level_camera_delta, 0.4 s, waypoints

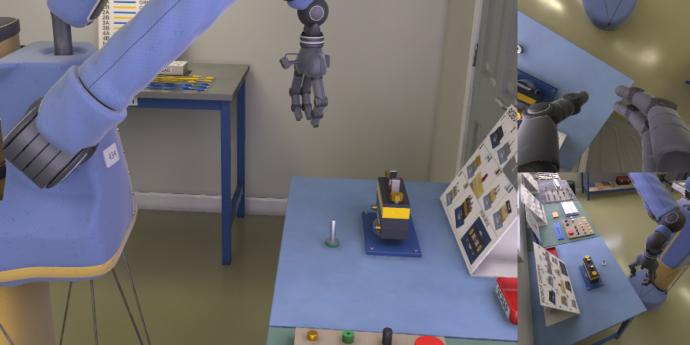R 134 463 1712, 0 100 1, -36 -1 93, 44, tips 0 -38 177, 15 28 178, -15 28 178. Base. Camera 680, 0 34 94, 100 -1 0

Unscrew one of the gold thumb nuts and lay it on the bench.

R550500450500489499481t500509500i500497500m500497500 B500500500
